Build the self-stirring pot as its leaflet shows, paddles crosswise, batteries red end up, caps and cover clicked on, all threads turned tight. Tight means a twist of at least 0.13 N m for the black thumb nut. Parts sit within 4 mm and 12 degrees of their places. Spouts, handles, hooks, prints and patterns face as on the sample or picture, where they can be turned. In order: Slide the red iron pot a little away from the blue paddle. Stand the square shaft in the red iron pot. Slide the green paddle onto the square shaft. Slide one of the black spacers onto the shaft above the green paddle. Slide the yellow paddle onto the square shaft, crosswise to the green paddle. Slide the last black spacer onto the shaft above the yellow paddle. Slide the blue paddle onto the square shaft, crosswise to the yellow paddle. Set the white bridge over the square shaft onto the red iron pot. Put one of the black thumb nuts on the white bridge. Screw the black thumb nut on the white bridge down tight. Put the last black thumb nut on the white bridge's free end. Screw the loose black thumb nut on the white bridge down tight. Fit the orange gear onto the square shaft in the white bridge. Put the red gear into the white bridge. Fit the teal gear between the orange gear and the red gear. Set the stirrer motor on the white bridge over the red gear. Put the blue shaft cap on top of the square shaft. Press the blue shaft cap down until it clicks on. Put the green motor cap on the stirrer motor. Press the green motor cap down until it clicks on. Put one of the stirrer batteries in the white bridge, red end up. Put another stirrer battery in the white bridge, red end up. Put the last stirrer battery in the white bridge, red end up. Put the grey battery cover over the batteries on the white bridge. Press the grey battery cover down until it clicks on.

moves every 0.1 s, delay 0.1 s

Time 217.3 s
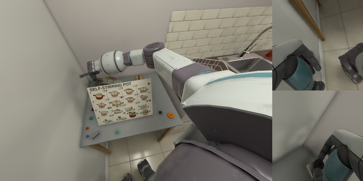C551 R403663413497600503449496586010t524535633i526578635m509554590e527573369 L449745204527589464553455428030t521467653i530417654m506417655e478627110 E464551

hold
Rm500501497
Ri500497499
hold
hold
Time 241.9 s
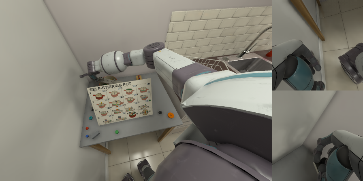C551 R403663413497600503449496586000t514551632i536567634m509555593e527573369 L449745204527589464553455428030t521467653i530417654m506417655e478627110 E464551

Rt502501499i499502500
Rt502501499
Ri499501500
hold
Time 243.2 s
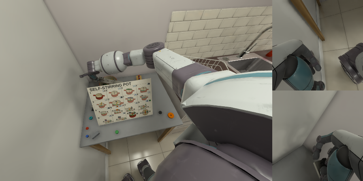C551 R403663413497600503449496586000t508547632i541574635m509555593e527573369 L449745204527589464553455428030t521467653i530417654m506417655e478627110 E464551

Rt506506499i495494498
Rt506504499
Ri498498500
Rt504503499
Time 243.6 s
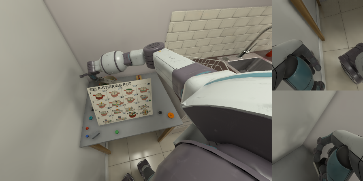C551 R403663413497600503449496586000t512550632i536568633m509555593e527573369 L449745204527589464553455428030t521467653i530417654m506417655e478627110 E464551

hold
hold
hold
Rt501502499
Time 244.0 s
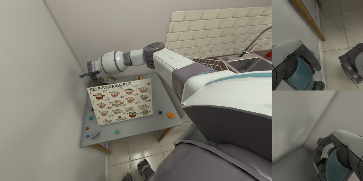C551 R403663413497600503449496586000t515551632i536568634m509555593e527573369 L449745204527589464553455428030t521467653i530417654m506417655e478627110 E464551

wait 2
Rt497498500i502504501
Rt495497500i504506501
Rt494496500i505506501
hold
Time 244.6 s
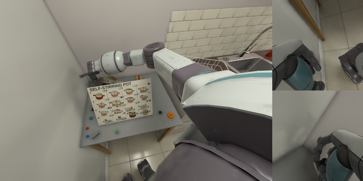C551 R403663413497600503449496586000t512549633i539572635m509555593e527573369 L449745204527589464553455428030t521467653i530417654m506417655e478627110 E464551

Rt497499500i502501500
hold
Rt498501500
Rt500502500i499498500
Rt503504499i498496499
Rt506506499i496494499
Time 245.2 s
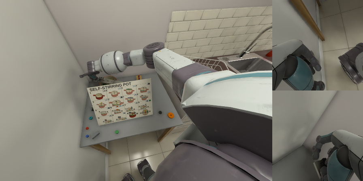C551 R403663413497600503449496586000t507548632i541574635m509555593e527573369 L449745204527589464553455428030t521467653i530417654m506417655e478627110 E464551

Rt506506499i495494499
Rt506504499i497497499
hold
hold
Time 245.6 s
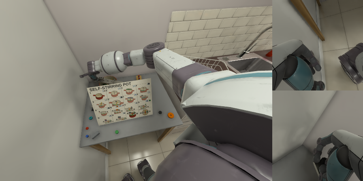C551 R403663413497600503449496586000t512551633i536567634m509555593e527573369 L449745204527589464553455428030t521467653i530417654m506417655e477627110 E464551

hold
hold
Rt501502499
hold
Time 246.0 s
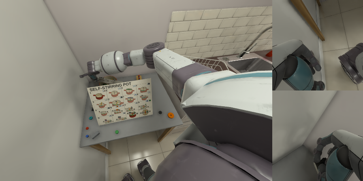C551 R403663413497600503449496586000t515551632i536567633m509555593e527573369 L449745204527589464553455428030t521467653i530417654m506417655e478627110 E464551

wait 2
Rt499502499i501501500
Rt495498500i503505502
Rt493496500i505507502
Rt496495500i503507501
Rt502493500i497507500
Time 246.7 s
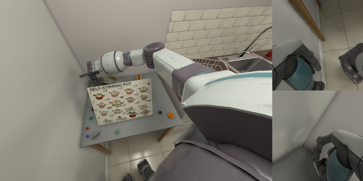C551 R403663413497600503449496586000t510548633i540573635m509555593e527573369 L449745204527589464553455428030t521467653i530417654m506417655e478627110 E464551

Rt509492500i491507500
Rt512494500i488506500
Rt499501500i501499500
Rt501499500i499499500
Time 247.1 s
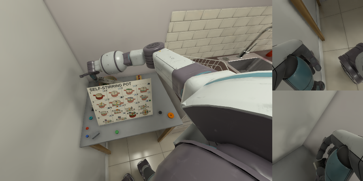C551 R403663413497600503449496586008t519540633i530581635m509555593e527573369 L449745204527589464553455428030t521467653i530417654m506417655e478627110 E464551

Rt505496500i496499500
hold
Rt505504501i496497500
Rt502505501i499495500
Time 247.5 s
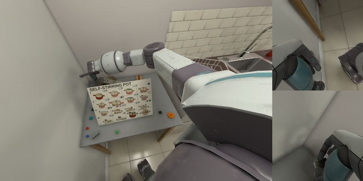C551 R403663413497600503449496586009t523538633i527580635m509555593e527573369 L449745204527589464553455428030t521467653i530417654m506417655e478627110 E464551

Ri500495500
Rt500503500i500494500
Ri500494500
Rt500503500i501494499
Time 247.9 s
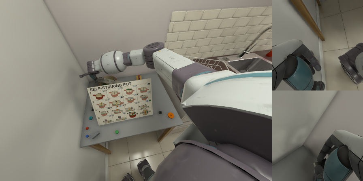C551 R403663413497600503449496586002t524543634i526576637m509555593e527573369 L449745204527589464553455428030t521467653i530417654m506417655e478627110 E464551

Rt500503500i501493499
Rt500503500i501493499
Rt500504500i501493499
Ri501493499
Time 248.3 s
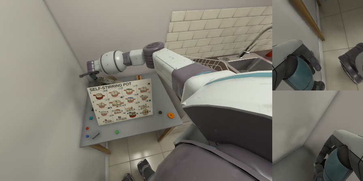C551 R403662413497600503449496586000t524547634i527571637m509555593e527573369 L449745204527589463553455428030t521467653i530417654m506417655e478627110 E464551

Rt500504499
Rt500501498i500497498m500500499
Rt501503498i501495497m500500496
Rt501504498i501495497
Rm500500496
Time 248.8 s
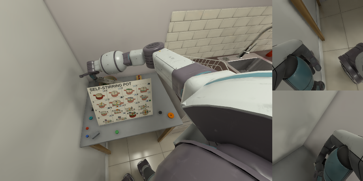C551 R403663413497600503449496586000t524550633i528567636m509555591e527573369 L449745204527589463553455428030t521467653i530417654m506417655e478627110 E464551

Rm500500496
Rm500500496
Rm500500496
Rm500500496
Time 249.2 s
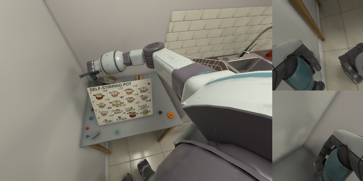C551 R403663413497600503449496586000t525550633i528566635m509555586e527573369 L449745204527589464553455428030t521467653i530417654m506417655e478627110 E464551

Rm500500496
Rm500500496
Rm500501497
Rm500501498
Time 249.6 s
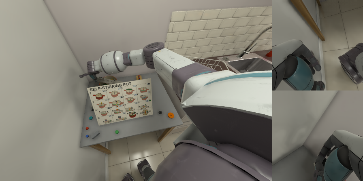C551 R403663413497600503449496586000t525550633i528566635m509555581e527573369 L449745204527589464553455428030t521467653i530417654m506417655e478627110 E464551

hold
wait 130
R500500501501499501500t500501499i500498498m500500501
R500500501501498501500t500493502i499506500m500499506
R499500502501498500500t500485502i498515500m500498510
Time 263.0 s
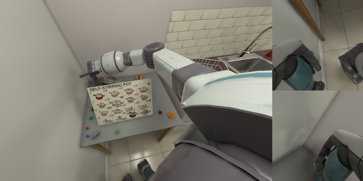C551 R403663413497600504448495585000t524550633i528567635m509556580e527573369 L449745204527589464553455428030t521467653i530417654m506417655e478627110 E464551

R499499502501498500500t500483501i498517500m500500508
R498499502500497501500t500487500i498515500m499500507
R498500501500497501500t500494499i499507500m499500505
R498500502501497501500i500501500
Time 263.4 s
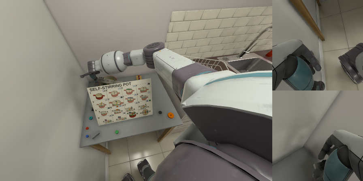C551 R402662414496600504445494583017t524532634i526585635m508554591e527573369 L449745204527589464553455428030t521467653i530417654m506417655e478627110 E464551

R498500501i500499500
R498499501501498500500
R497499501500497501500
R498499501500497501500
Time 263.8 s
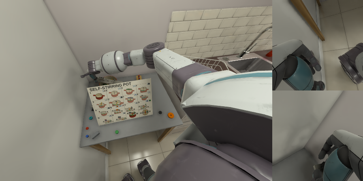C551 R401662414496600506442493581018t524531633i525585635m508554593e527573369 L449745204527589464553455428030t521467653i530417654m506417655e478627110 E464551

R499500502501498500500
R502500503501499500500
R505500505
R507500506
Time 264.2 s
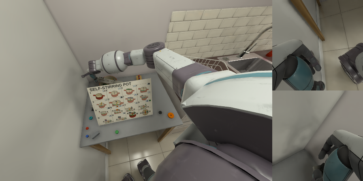C551 R401662415495600506440492580018t524531633i525585635m508554593e527573369 L449745204527589464553455428030t521467653i530417654m506417655e478627110 E464551

R508500506
R508500506
R507500505
R504500503
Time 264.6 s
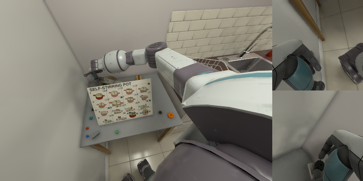C551 R404662418495600506440492580018t524531633i525585635m508554593e530573370 L449745204527589464553455428030t521467653i530417654m506417655e478627110 E464551

hold
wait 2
Rt500501500i500499500
Rt500505500i501495500
R499500499
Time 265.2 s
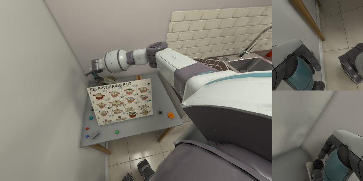C551 R405662418495600506440492580017t524532633i526584635m508554593e531573370 L449745204527589464553455428030t521467653i530417654m506417655e478627110 E464551

Ri500495500
Rt500497500i500496500
Ri500496500
Rt500498500i500500501
